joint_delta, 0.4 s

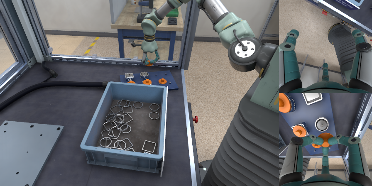R joints 44 130 -106 90 -60 51 -84, -40 -711 110, 0 0 -100, -99 -11 0, 14, tips 0 -15 132, 14 8 131, -13 7 132. L joints 120 25 -94 88 -105 123 -68, 482 107 377, 0 0 -100, 0 -100 0, 142, tips 0 82 147, 71 -41 147, -71 -41 147. Torso joints 382. Base. Camera 702 -101 703, -55 -51 -65, -68 74 0

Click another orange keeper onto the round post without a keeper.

R482475533478501516513486t500512492i484491488m515491488 L501502501502501501500500 B500500500
